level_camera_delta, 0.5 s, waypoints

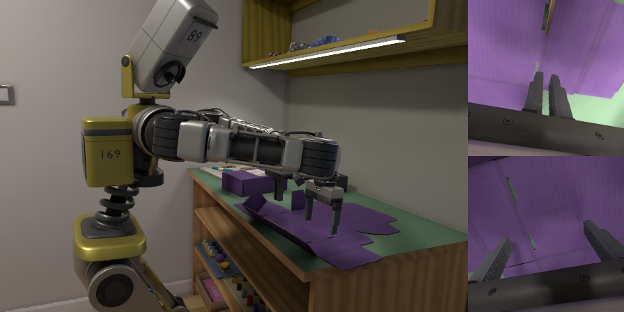R 266 359 938, -4 100 1, -44 -3 90, 101. L 167 341 1136, 3 100 0, -44 2 90, 10. Base. Camera 400, 0 17 99, 100 -2 0

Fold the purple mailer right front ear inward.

R493500370521502484399 L535533427501500504590
